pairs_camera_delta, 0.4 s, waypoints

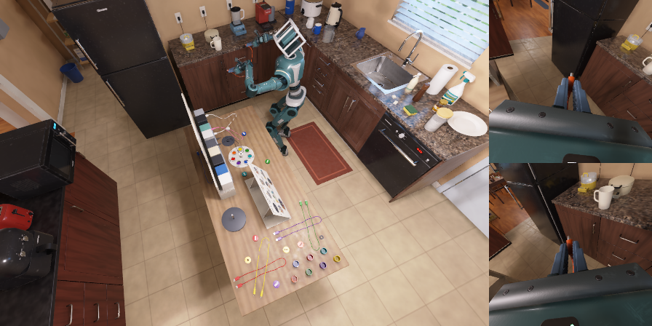R 34 -1190 2123, -80 -3 60, 37 -81 46, 11. L -132 -838 1913, -81 -2 59, 37 -80 47, 11. Base. Camera 1508, -8 -53 -84

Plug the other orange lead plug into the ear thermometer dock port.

R: position x=+0 y=+0 z=+0 grip=-11 | L: position x=+0 y=+0 z=+0 grip=-11 | base forward=-7 left=+9 turn_left=-1.5
